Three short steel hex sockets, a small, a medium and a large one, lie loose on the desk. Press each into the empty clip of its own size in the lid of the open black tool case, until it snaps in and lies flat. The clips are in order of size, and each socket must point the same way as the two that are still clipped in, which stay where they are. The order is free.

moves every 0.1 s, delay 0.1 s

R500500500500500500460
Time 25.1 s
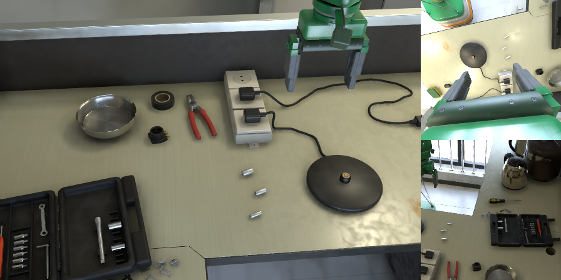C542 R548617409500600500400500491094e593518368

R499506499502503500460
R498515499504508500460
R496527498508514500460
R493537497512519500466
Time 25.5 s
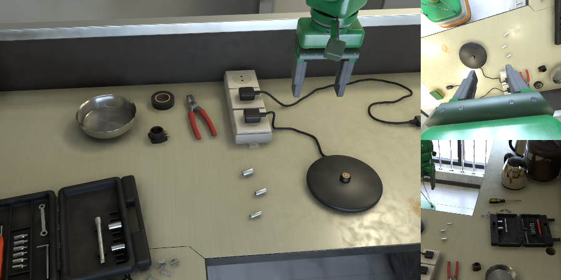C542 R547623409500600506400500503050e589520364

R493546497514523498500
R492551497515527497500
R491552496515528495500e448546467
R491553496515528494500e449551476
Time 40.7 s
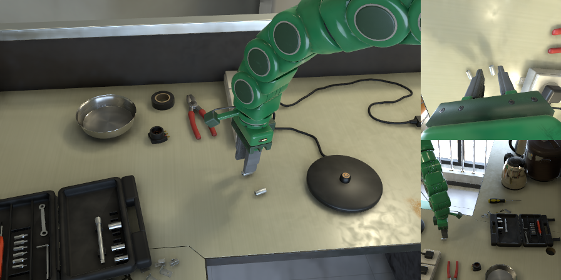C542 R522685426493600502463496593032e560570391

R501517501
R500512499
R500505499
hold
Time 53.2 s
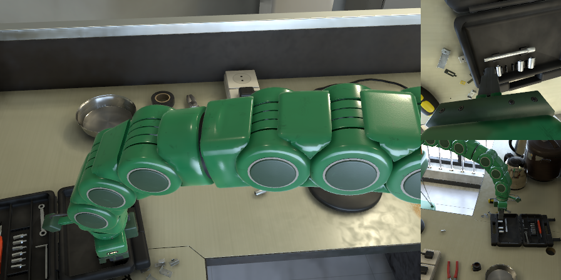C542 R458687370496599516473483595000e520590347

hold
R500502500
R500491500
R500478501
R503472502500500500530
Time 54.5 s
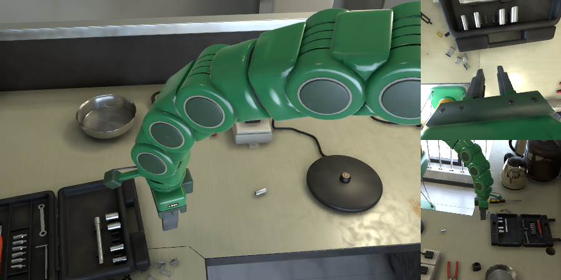C542 R487677387496599509466490593030e539566359

R553501531496497498500
R553500532496497498500
R551502531497496498500
R546501528497496498500
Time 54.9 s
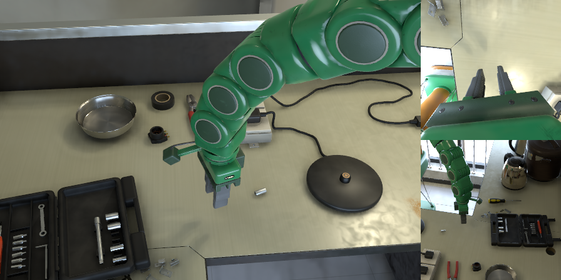C542 R513678402497600503460496592030e553561373

R539502523498497497500
R530503518499498498500
R522508514499499499500
R515514510499499499500
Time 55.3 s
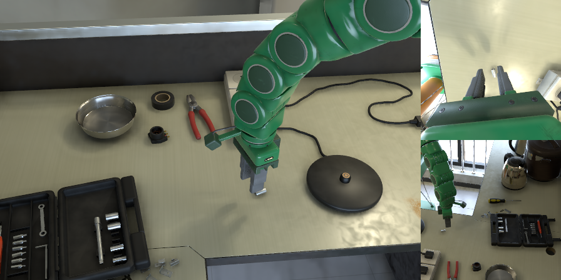C542 R526679410499600501457499590030e561560382

R508520505
R503522502
R500517501
R500512500
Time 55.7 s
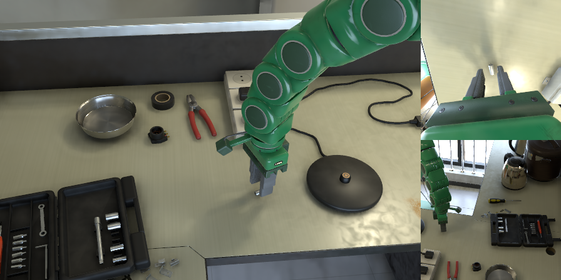C542 R529688412500600500456500590030e560567385

hold
R501502500
hold
hold
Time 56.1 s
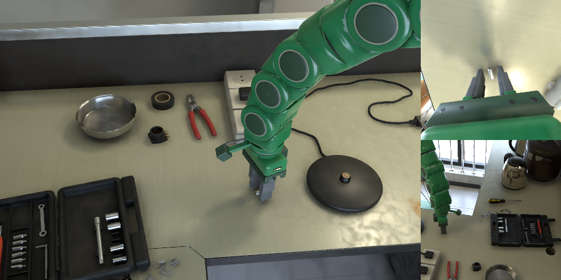C542 R529690412500600500456500590030e560568385

R500500499
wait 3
R500501500
R500501500500500500478
hold
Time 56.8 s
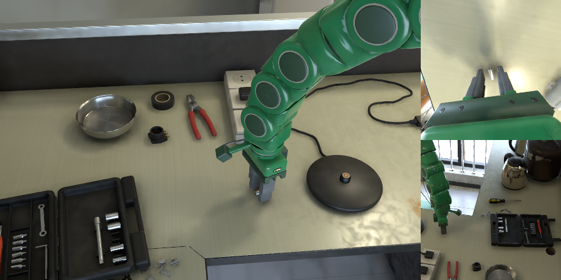C542 R529691412500600500456500590029e559568385

hold
hold
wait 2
R500490500500500500497
R499479500
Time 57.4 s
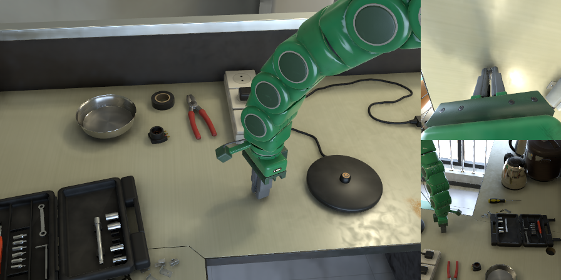C542 R529690412500600500456500590010e560567385

R493471497
R484470494500501500500
R470477489500502500500
R459488483500503500500
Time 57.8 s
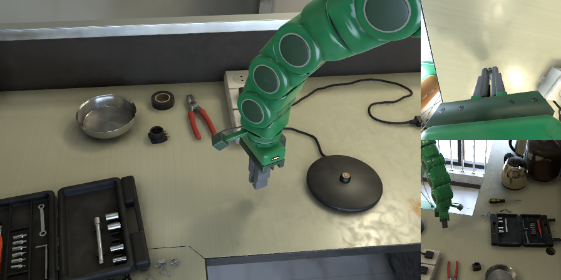C542 R524679410500600500457500590010e558560380

R450496478500504500500
R445499476500504500500
R444501476500504500500
R442500476499504501500
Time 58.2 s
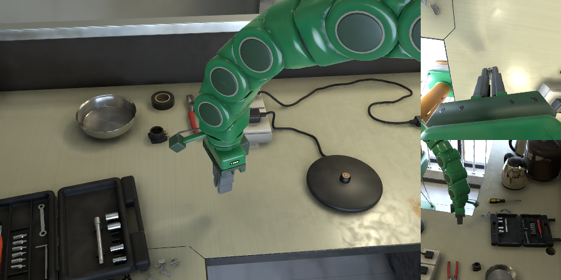C542 R499677399501600501463500593010e544566371

R442500476499504501500
R444501476500504501500e468524487
R448500478500504501500
R454501480500504501500
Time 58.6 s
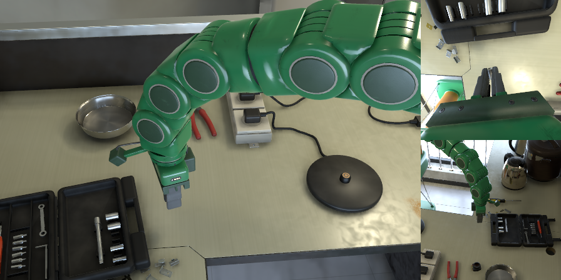C542 R477676390501600500468500595010e530577366

R459500483500503501500
R462500485500502501500
R469504488500502501500e481528490
R479508492500502501500e485523490
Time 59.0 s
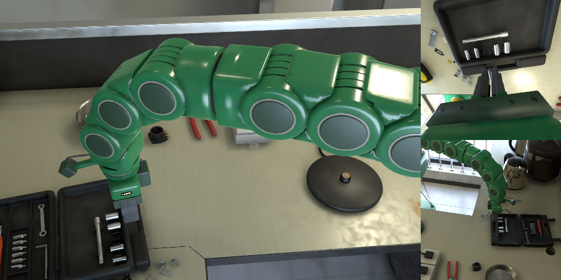C542 R459676382501600500472500596010e521590362

R487515494
R494519498
R499519499
R501515500
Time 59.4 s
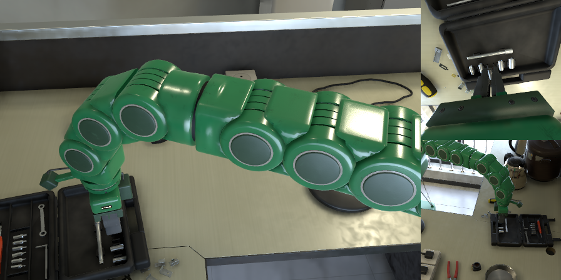C542 R455684381500600500473500596010e517599361

R501508500
hold
R500501500
hold
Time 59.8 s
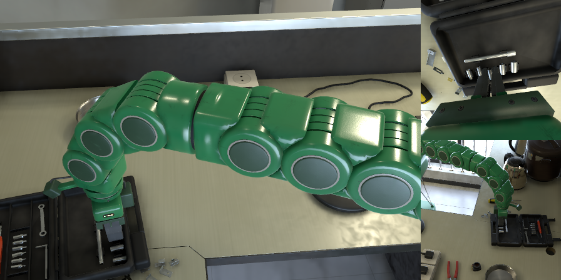C542 R455686381500600500473500596010e517599361

hold
hold
R500501500
R500502500
R500503500
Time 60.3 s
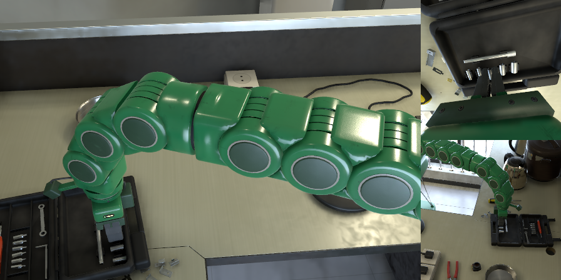C542 R455687381500600500473500596010e517600361

R500502500500500500503
R500499500
R500495500500500500493
R500494500500500500494
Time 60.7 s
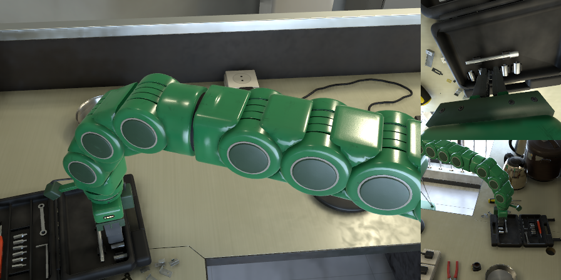C542 R455686381500600500473500596010e517600361

R500496500
hold
R500500500
hold
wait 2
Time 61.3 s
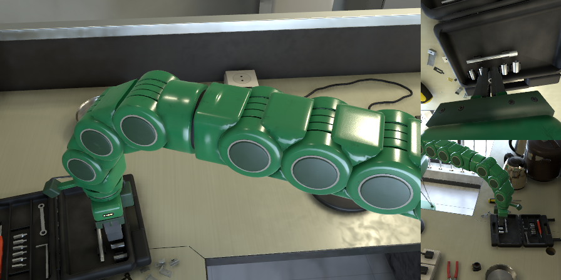C542 R455686381500600500473500596010e517599361

R500491500
R500482500
R502477501500500502500
R505478503499500504500
R510484505498500506500
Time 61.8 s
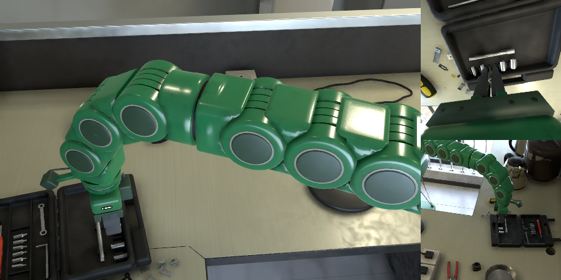C542 R456677381497600499473500596010e520590361

R514493507498500507500
R516497509498500509500
R517499509497500510500
R519499510497500511500
